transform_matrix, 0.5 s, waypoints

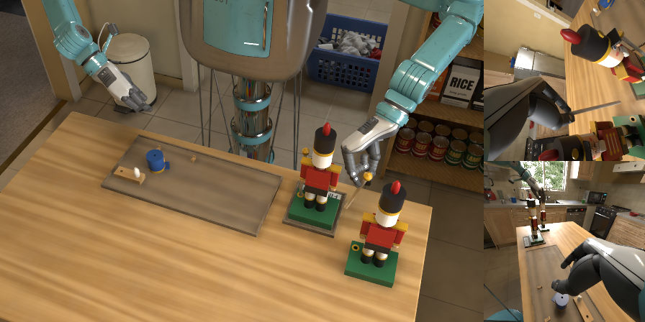R 410 -125 1116, -41 40 -82, 70 72 0, 17, tips 15 24 125, 15 70 126, 6 43 74. L 494 441 1157, 36 26 -89, -60 80 -1, 0, tips 15 -35 124, 16 -54 126, 7 -44 64. Base. Camera 1231 488 1972, -62 -27 -73, -39 92 -1
right matrix: -0.589 0.696 -0.411 0.410 0.570 0.718 0.400 -0.125 0.573 0.001 -0.819 1.116; gripper: 0.017; thumb: 0.015 0.024 0.125; index: 0.015 0.070 0.126; middle: 0.006 0.043 0.074
left matrix: -0.710 -0.605 0.361 0.494 -0.545 0.796 0.263 0.441 -0.446 -0.010 -0.895 1.157; gripper: 0.000; thumb: 0.015 -0.035 0.124; index: 0.016 -0.054 0.126; middle: 0.007 -0.044 0.064
base: 0.000 0.000 0.000

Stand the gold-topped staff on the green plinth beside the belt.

right thumb: 0.015 0.025 0.125
left matrix: -0.583 -0.617 0.529 0.480 -0.444 0.787 0.429 0.455 -0.681 0.015 -0.732 1.090; thumb: 0.016 -0.042 0.122; index: 0.017 -0.046 0.123
